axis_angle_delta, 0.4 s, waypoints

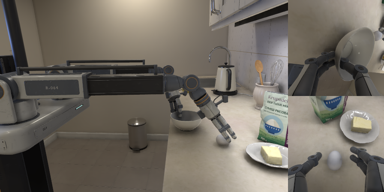R 860 -58 54, 57 -3 -82, 8 -99 9, 71, tips 0 -45 145, 12 44 147, -12 44 147. L 678 152 46, 24 -47 -85, 38 -76 53, 0, tips 0 7 145, 12 -8 146, -12 -7 146. Camera 680 -808 399, -18 95 -24, 98 17 -6

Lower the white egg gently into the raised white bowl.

right position: -2.2 0.0 -0.8; rotation: 0.38 0.83 -0.42 6.4; gripper: 7.2; thumb: 0.0 0.1 0.0; index: 0.0 0.0 0.0; middle: 0.0 0.0 0.0
left position: 0.0 0.0 0.1; rotation: -0.71 -0.63 -0.31 0.2; thumb: 0.0 -2.3 -1.3; index: 0.0 1.9 -1.0; middle: 0.0 1.5 -0.7
